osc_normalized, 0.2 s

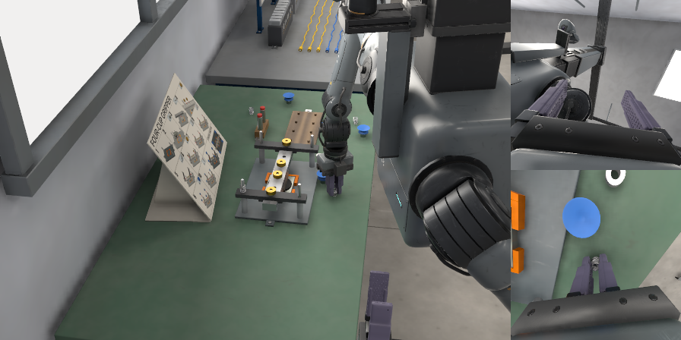R 85 -596 20, 0 0 -100, -96 -26 0, 15. L 176 293 479, -10 -30 95, 20 93 32, 94. Base. Camera 378 992 1191, -3 -83 -56, -100 7 -4

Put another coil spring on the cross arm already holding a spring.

[0.000, 0.000, 0.000, 0.000, 0.000, 0.000, 0.99, 0.000, 0.000, 0.000, 0.000, 0.000, 0.000, -1.00, 0.000, 0.000, 0.000]
